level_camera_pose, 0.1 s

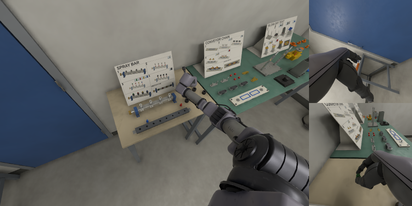R 256 724 697, -24 80 55, 97 14 21, 0, tips 14 36 124, 21 57 126, 5 44 67, -11 40 59, -27 37 55. L -500 726 -164, -66 73 -18, 66 45 -61, 96, tips 15 12 123, 26 -105 124, 5 -106 125, -16 -106 122, -40 -102 103. Base. Head -53 56. Camera 1655, 0 83 56, 100 0 0
R564681424476580555597514521000t500500500i500500500m500500500r500500500l500500500 L375681209434573482566545439096t500500500i500500500m500500500r500500500l500500500 B500500500 E500500

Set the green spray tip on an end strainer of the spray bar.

R556673418471580552594514531000t502509498i499492497m500500497r500501499l500501499 L375681209434572482566545439096
